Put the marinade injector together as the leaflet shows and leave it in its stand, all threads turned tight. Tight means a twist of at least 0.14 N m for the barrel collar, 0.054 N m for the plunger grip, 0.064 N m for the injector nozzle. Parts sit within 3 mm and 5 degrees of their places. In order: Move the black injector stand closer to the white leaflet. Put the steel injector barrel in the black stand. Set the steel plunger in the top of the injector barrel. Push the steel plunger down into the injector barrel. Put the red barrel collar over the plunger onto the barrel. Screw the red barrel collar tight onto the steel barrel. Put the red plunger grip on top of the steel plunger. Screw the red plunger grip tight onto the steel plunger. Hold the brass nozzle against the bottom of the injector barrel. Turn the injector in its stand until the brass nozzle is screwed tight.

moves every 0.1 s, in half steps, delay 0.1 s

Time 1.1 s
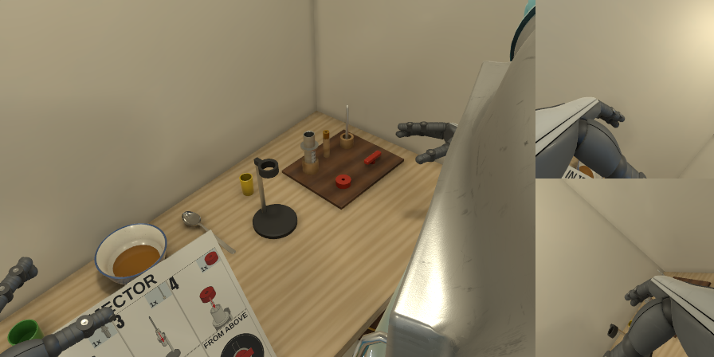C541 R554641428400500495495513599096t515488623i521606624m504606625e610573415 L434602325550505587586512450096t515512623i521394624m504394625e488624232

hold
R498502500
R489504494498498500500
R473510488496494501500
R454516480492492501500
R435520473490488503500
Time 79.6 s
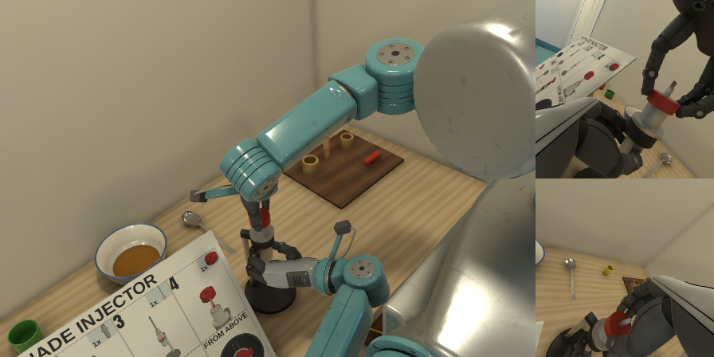C541 R480658405498600500529500596033t515522624i524570625m506570625e536601412 L480681403459533585590501543025t516474625i524435626m506434625e492669310

R502500501
hold
hold
hold
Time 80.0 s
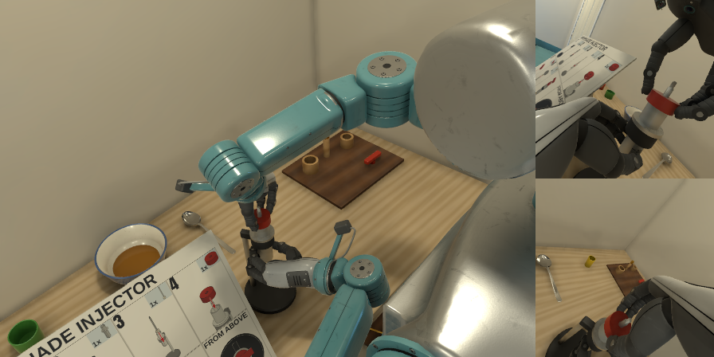C541 R480658405498600501538500593033t515522624i524570625m506569625e536601412 L480681403459533585590501543025t516474625i524435626m506434625e492669310

hold
R499498502
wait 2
Rm501494498
Rt501506499i500497499m500497499
R500498500500498500500t500499500i500501500m499500500
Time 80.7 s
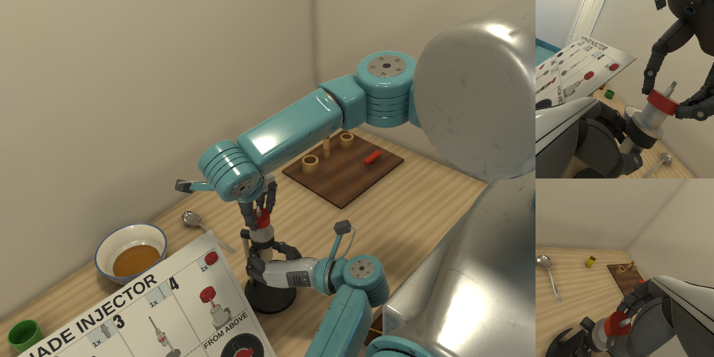C541 R480658405498600501538500593033t515522624i524570625m506569625e536601412 L480681403459533585590501543025t516474625i524435626m506435625e492669310

Rm499501500
R500498500500490500500t500499500i500502500m500502500
R500500500500452500500t500498500i500502500m500502500e522468525
R502500501500410500500t500497500i500504500m500503500e545450549
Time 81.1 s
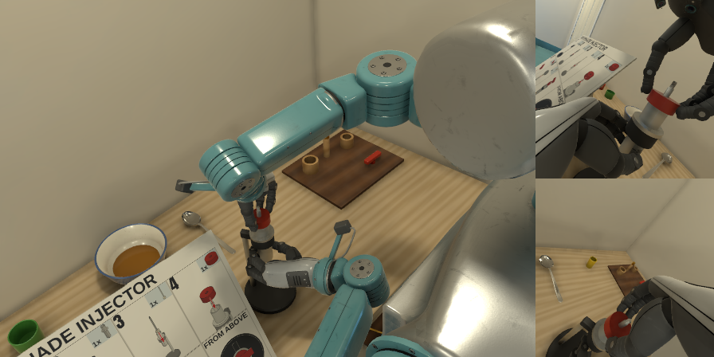C541 R480658405498600500531500595037t515520624i524572625m505572626e538599414 L480681403459533585590501543025t516474625i524435626m506435625e492669310

R503500502500386500500t500496500m500504500
R502500501500382500500m500503500
R498500499500382500500t500499500i500502500m501503500
R498500499498384499500
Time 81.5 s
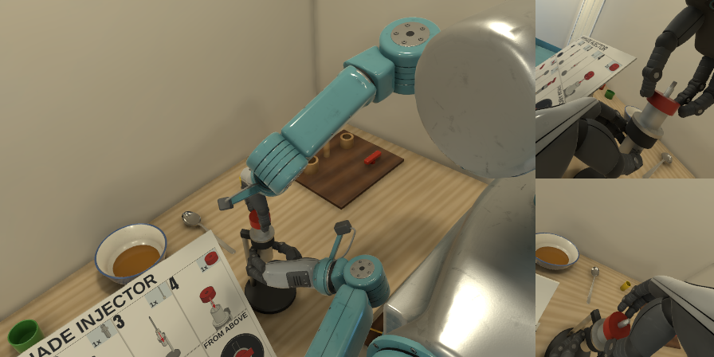C541 R480658405498600500452500588044t515516624i524575625m505575626e553593427 L481681403459533585590501543025t516474625i524435626m506435625e492669310

R500500500498384499500
R500500500498386499500i500501500e576498540
R500500500499398502500
R499500502499414502500
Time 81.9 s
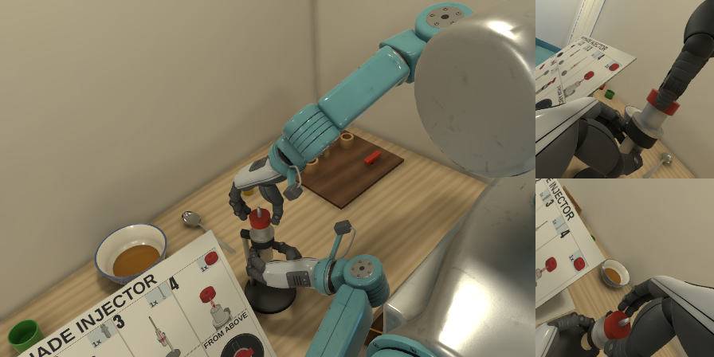C541 R480658405501600499403501523046t515516624i524577625m506577626e567593436 L480681403459533585590501543025t516474625i524435626m506435625e492668310

R499502502497424501500
R496500502497426501500
R499500502500426500500
R500500500502426501500e482534496
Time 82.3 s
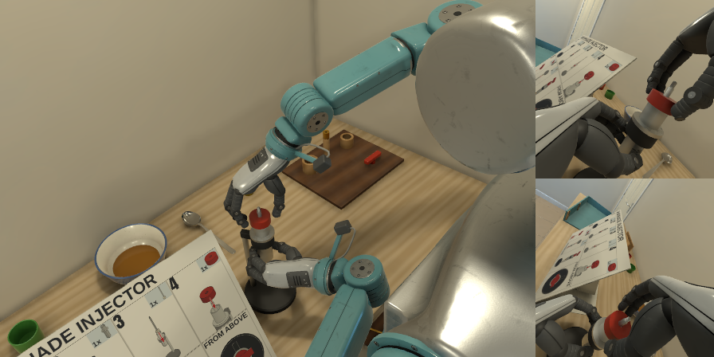C541 R480658405501600498405500468046t515516624i524577625m506577626e569597437 L481681403459533585590501543025t516474625i524435626m506435625e492668310

R500500500500418500500
R498500499500408500500
R499500497500398500500
R499500497500390500500e408518440
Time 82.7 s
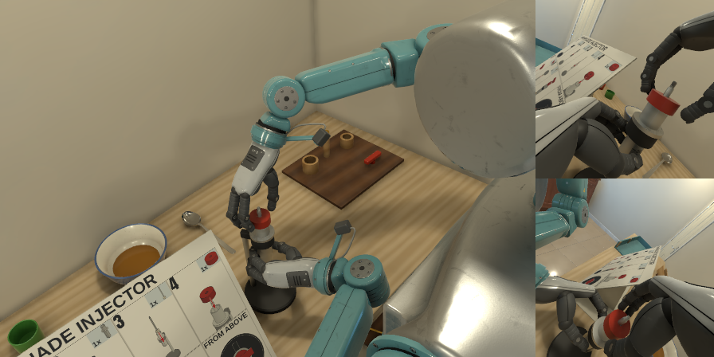C541 R480658405502600499441500419046t515516624i524577625m506577626e559606432 L480681403459533585590501543025t516474625i524435626m506435625e492669310

R501500498500390500500
R500498500502400501500
R500500500502410501500
R500500500503432499500 Lt501486497
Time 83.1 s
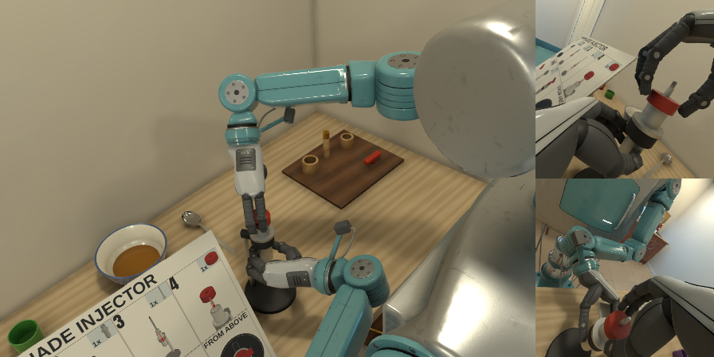C541 R480658405501600499512499401046t515516624i524577625m506577626e539606415 L480681403459533585590501543025t516474625i524435626m506435625e492669310

R501500498503466499500
hold
hold
R499500502503500499500
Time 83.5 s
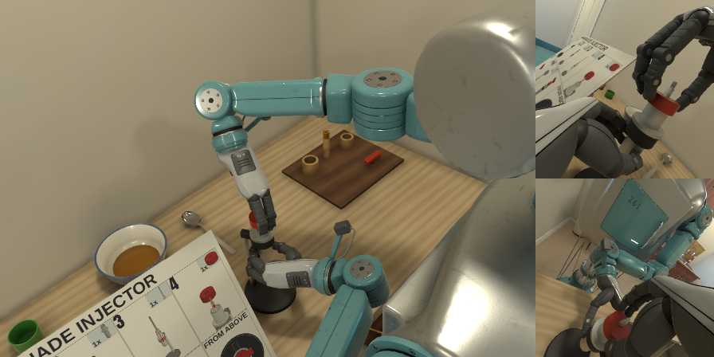C541 R480658404501600500534499406046t515516624i524577625m506577626e534606409 L480681403459533585590501543025t516475625i524435626m506435625e492669310

hold
hold
R502502501t501505500i500496500m500494499
R502502501500502500500
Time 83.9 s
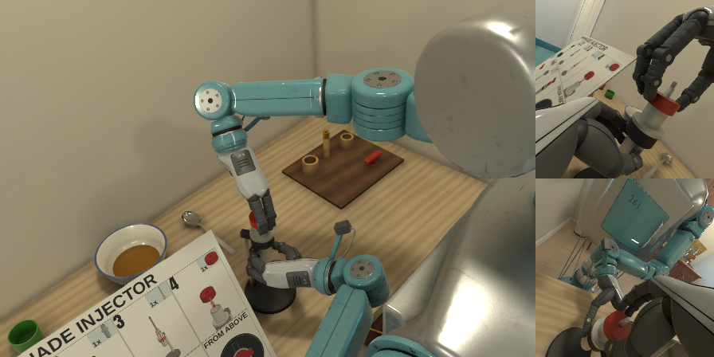C541 R480658405502600501534500406046t515516624i524577625m506577626e534606408 L480681403459533585590501543025t516475625i524435626m506435625e492669310

Rt500505500i500496500m500495500
R500500500500502500500t500504500i500496500m500496500
R500502500500502500500t500499500i500496500m500501500
R500502500500502500500i500496500
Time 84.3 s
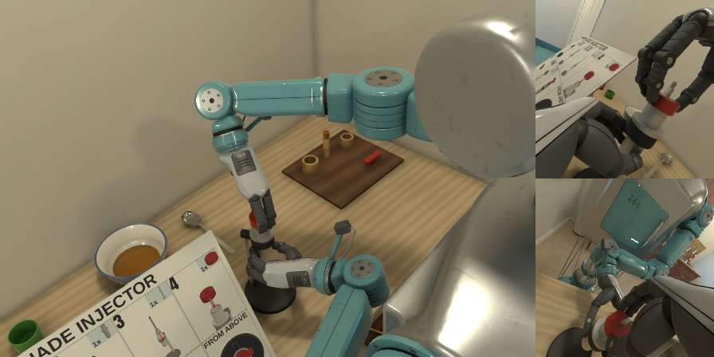C541 R480658405502600501533500406036t515520624i524572625m506571625e535606409 L480681403459533585590501543025t515475625i524435626m506435625e492669310

R500500500500502500500t500503500i499500500m500498500
R500500500500508500500t501509499i499498500m500495499
R499500502500538500500e539498550
R499502502500570500500t500506499m500497499
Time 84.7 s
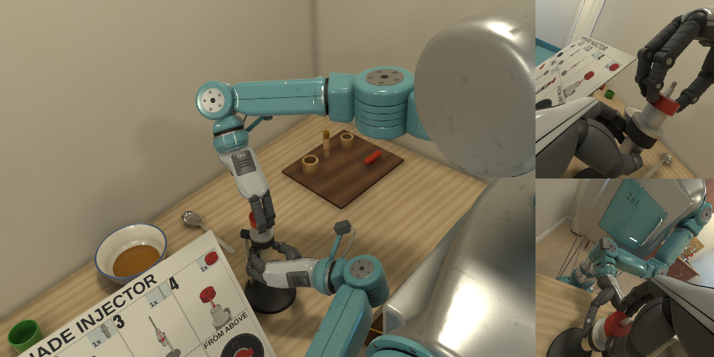C541 R480658404502600501528500404035t515521624i523571625m506571625e538606414 L480681403459533585590501543025t515475625i524435626m506435625e492669310

R501502503500592500500t500507499i500496499m500496499
R502500501500606500500t500509499i500495499m500495499e603498588
R502500501499612502500t501510498
R501500503499608502500t501511498i499495499m499494499e588472555
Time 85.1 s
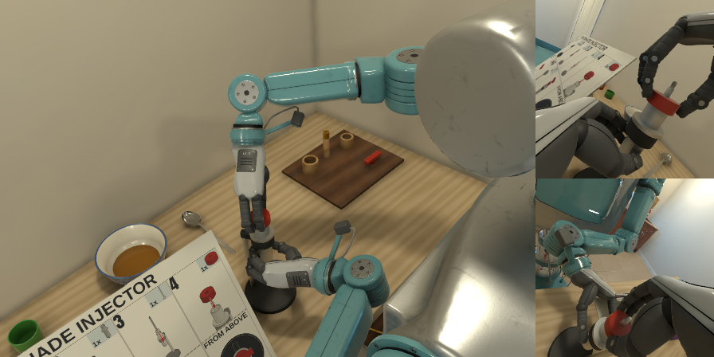C541 R480658405503600501461502408034t515522624i524571625m507571625e558605431 L480681403459533585590501543025t515475625i524435626m506435625e492669310

R499500502499600502500t502512498m499493498e568450535
R500500500499586502500i499494499
R500500500498574503500e526436507
R500500500499568502500t501512497
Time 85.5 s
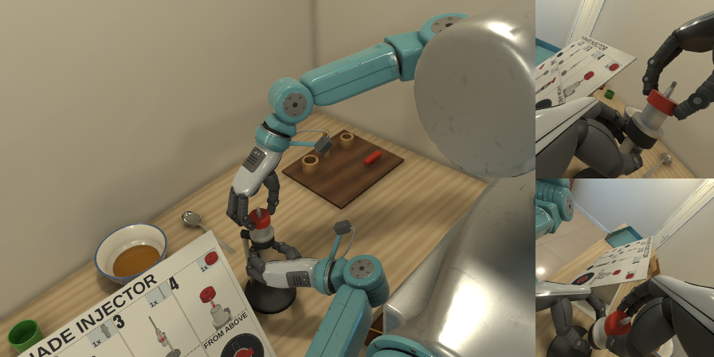C541 R480658405501600499412501453034t515522624i524571625m506571625e568594436 L480681403459533585590501543025t515475625i524435626m506435625e492669310

R502500501498568499500e500458496
R500502500498570499500e500502500 Le499502502
R500500500500572500500e495540504
R499500502500578500500e482552498
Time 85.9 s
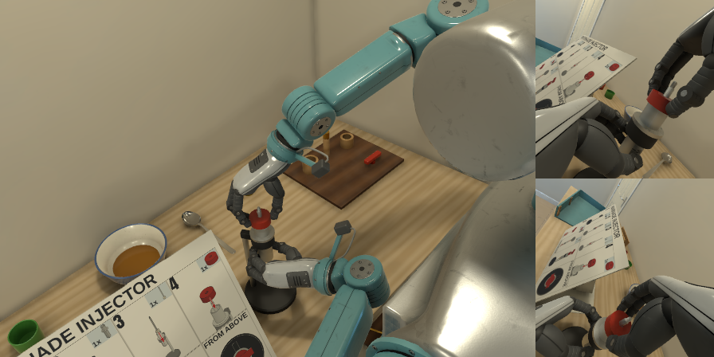C541 R480658405501600498400501501034t515522624i524571625m506570625e568592436 L481681403459533585590501543025t515475625i524435626m506435625e492669310

R499500502500596500500
R499500502500610500500
R499500502502618501500e419504452
R501500503502620501500e414502442
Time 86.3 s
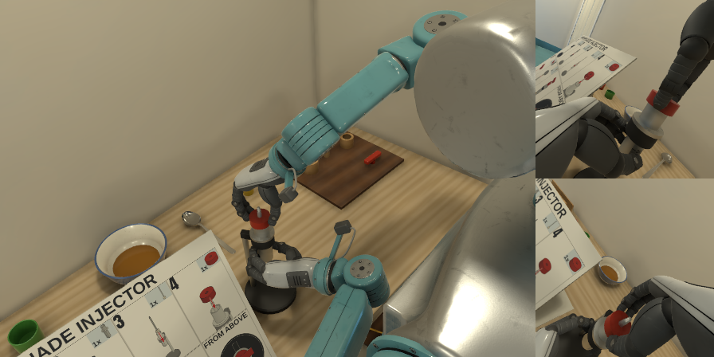C541 R480658405499600498424501565034t515522624i524570625m506570625e556597430 L480681403459533585590501543025t515475625i524435626m506435625e492668310

R502500501500618500500e417504437
R502502501500618500500e419506429
R502500501501618498500e429504428
R503500499503604499500
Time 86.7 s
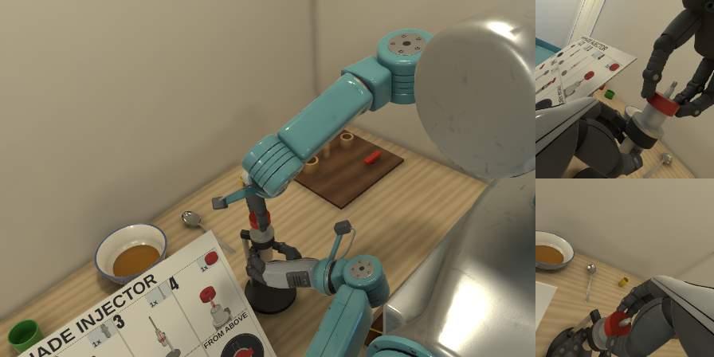C541 R480659405498600499490501599034t515521624i524570625m506570625e544598420 L480681403459533585590501543025t515475625i524435626m506435625e492668310

R501500498503560499500
R502500501500520500500
R502500501
hold
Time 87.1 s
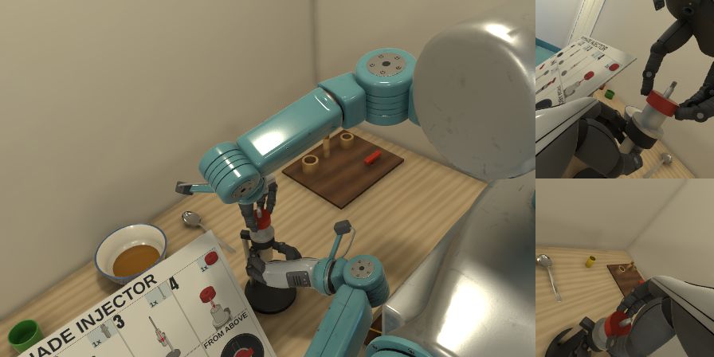C541 R480659405498600501538500593034t515521624i524570625m506570625e536600411 L480681403459533585590501543025t515475625i524435626m506435625e492669310

Rt500508499i500497499m500496499
Rt500502500i500499500m500499500
R499500502500498500500t500499500i500501500m500501500
Rt500499500i500502500m500502500
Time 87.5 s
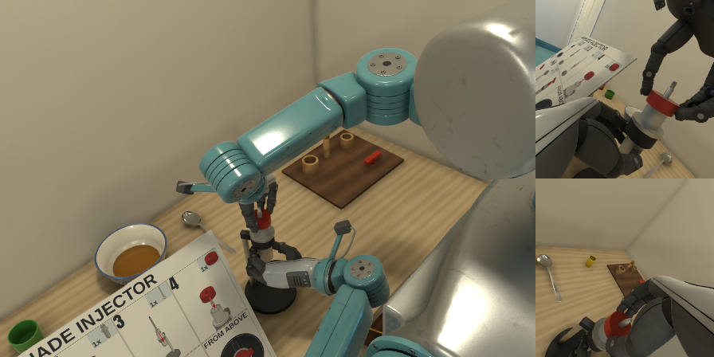C541 R480659405498600501537500593036t515520624i524571625m506571625e536600411 L481681403459533585590501543025t515475625i524435626m506435625e492669310

R500500500500484500500t500498500i500502500m500502500
R500500500500442500500t500498500i500503500m500503500e528466531
R501500503500402500500t500496500i500504500m500504500
R502498501500386500500t500498500i500504500m500504500
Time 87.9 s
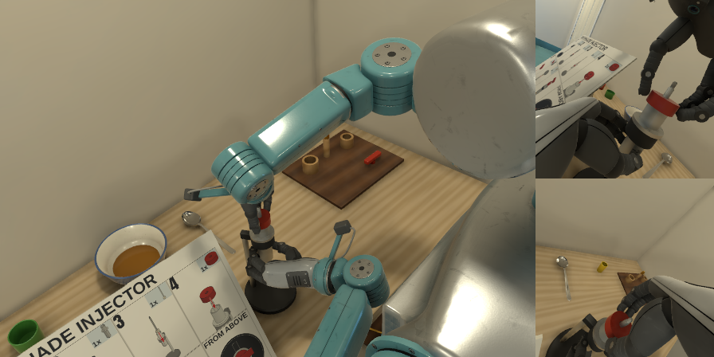C541 R480658405498600500499500600042t515518624i524574625m506574625e541595417 L480681403459533585590501543025t515475625i524435626m506435625e492669310

R502500501500384500500
R500500500500382500500
R500500500498382499500e585490557
R500500500498382499500
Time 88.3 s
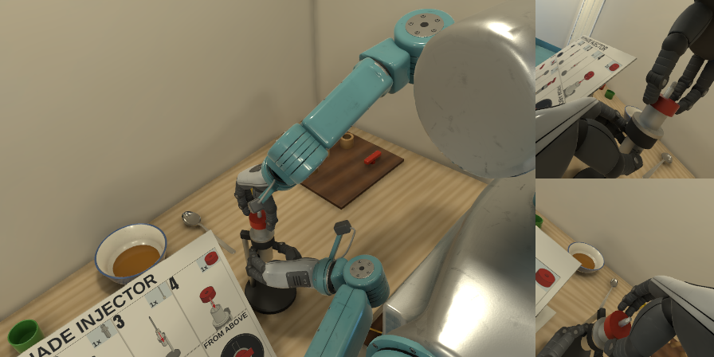C541 R480659405500600499424500565045t515516624i524577625m506577625e558592431 L480681403459533585590501543025t515475625i524435626m506435625e492669310

R500498500497388501500
R499500502497404501500e549500523
R498500503499418502500 Lt501485496
R496498502499424502500
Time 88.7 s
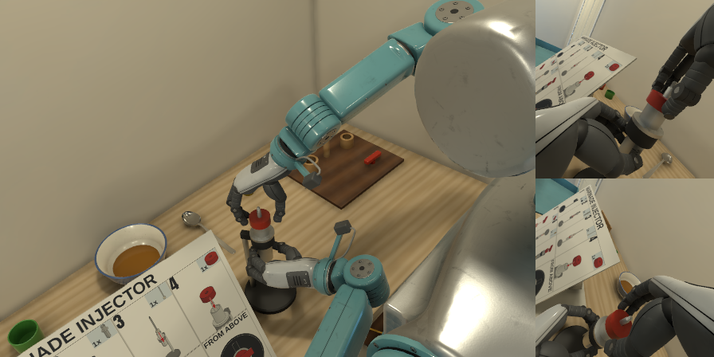C541 R480659405501600499400500498045t515516624i524577625m506577625e568592436 L480681403459533585590501543025t515475625i524435626m506435625e492669310

R497500501499426502500
R497498501500428500500e494550501
R500500500500428500500
R502502501500418500500
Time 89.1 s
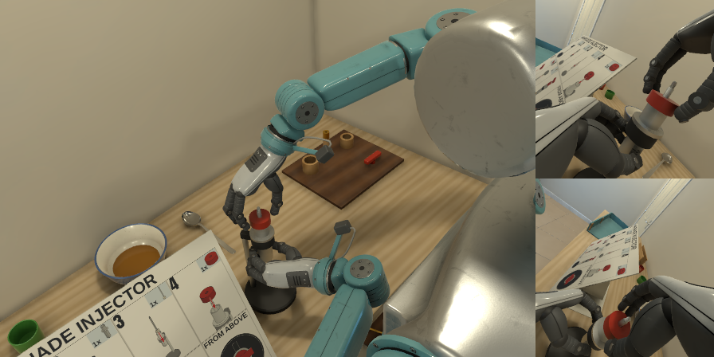C541 R480658405501600498414500448045t515516624i524577625m506577625e568601436 L480681403459533585590501543025t515475625i524435626m506435625e492668310

R500502500500408500500
R499500497500398500500
R499500497502390501500
R501500498502390501500
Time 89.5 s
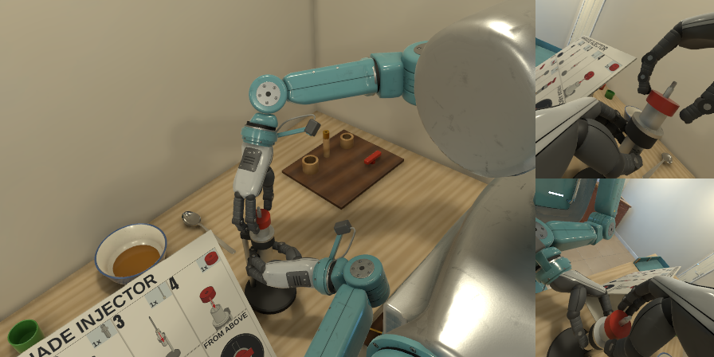C541 R480658405502600499470500405045t515516624i524577625m506577625e553608428 L480681403459533585590501543025t515475625i524435626m506435625e492668310

R501500498500400500500
R500500500503410499500
R500500500503436499500
R500498500503470499500
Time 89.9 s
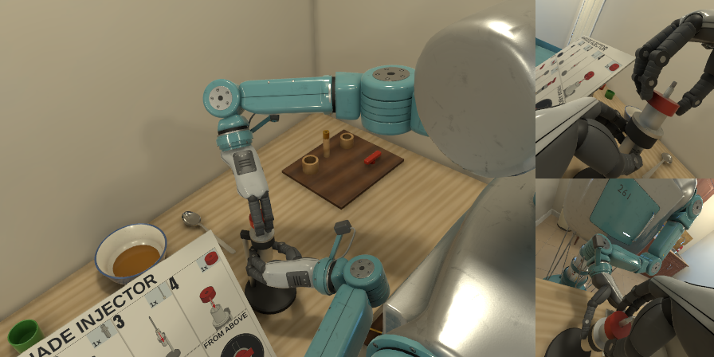C541 R480659404502600499531498405045t515516624i524577625m506577625e535607410 L480681403459533585590501543025t515475625i524435626m506435625e492668310

hold
hold
R499502502503500499500
hold
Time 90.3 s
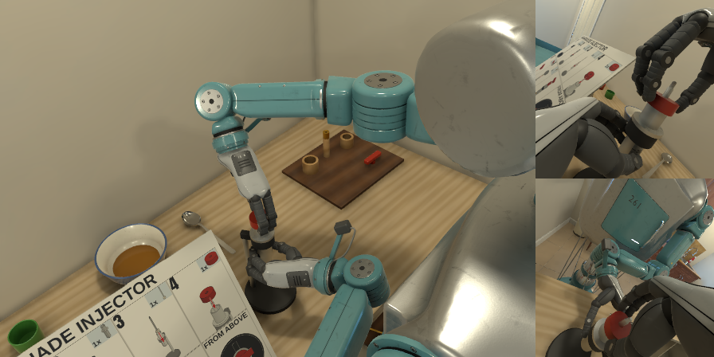C541 R480658404502600500535499406045t515516624i524577625m506577625e534607408 L480681403459533585590501543025t515475625i524435626m506435625e492668310

Rt501504500i500497500m500497500
Rt501506500i500495500m500495500
R501500503500502500500i500495500
Rt500505500i500495500m500495500
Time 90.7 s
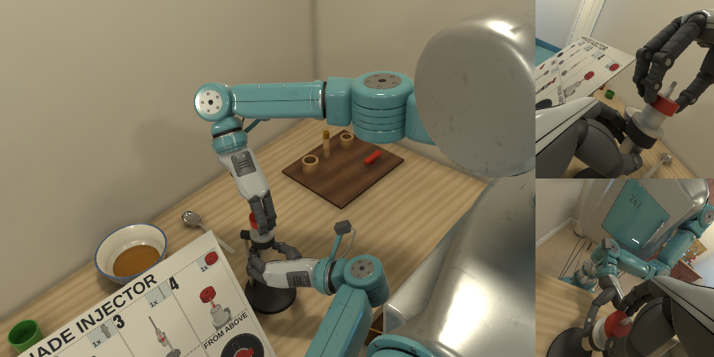C541 R480659405502600501535500406038t515520624i524573625m506573625e534607408 L480681403459533585590501543025t515475625i524435626m506435625e492668310

R500500500500502500500t500499500i500495500m500495500
Rt500502500i500499500m500498500
R500500500500502500500t501508498i499497499m500497498
R500500500500502500500t501514497i499496499m500496498
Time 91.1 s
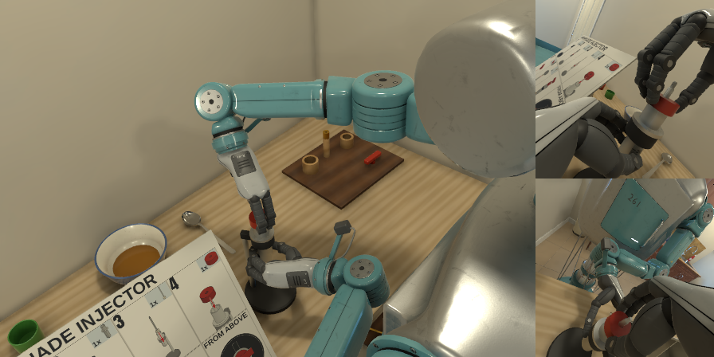C541 R480659405502600500533500406035t515521624i524571626m506571626e534607409 L480681403459533585590501543025t515475625i524435626m506435625e492668310

R500500500500510500500t501514497i499495499m500495498
R500500500500542500500i499493499m500493499e543500560
R499500502500572500500
R502500504500594500500m500493498
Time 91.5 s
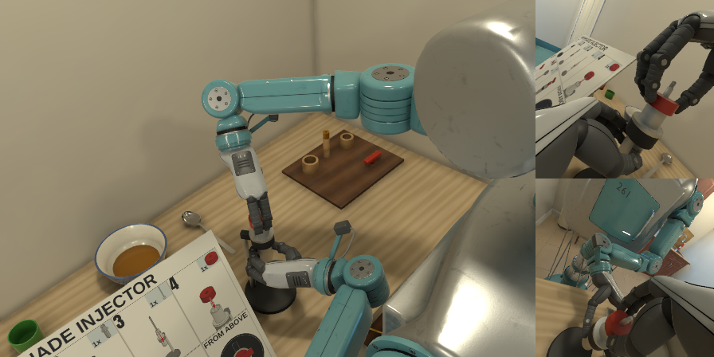C541 R480659405502600501506500400033t515523624i524571625m506571626e542607419 L480681403459533585590501543025t515474624i524435626m506435625e492669310

R501500503499608502500e611502590
R500500500499612502500
R502500501499606502500
R500500500499600502500e565454536
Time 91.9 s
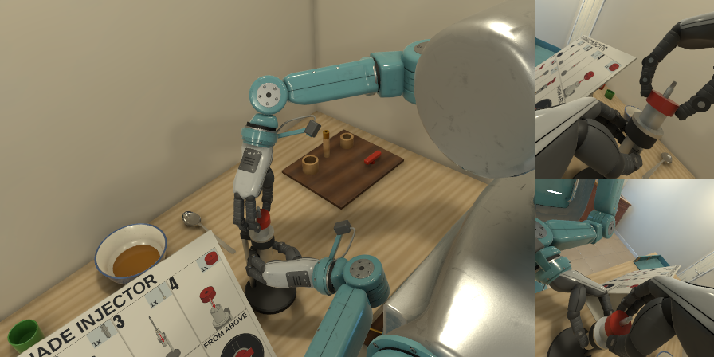C541 R480659405502600500442501418033t515523624i524570626m506571625e559607432 L480681403459533585590501543025t515474624i524435626m506435625e492669310

R499500502499588502500
R500500500499576502500
R500500500500572500500
R502500501498572499500e501476498
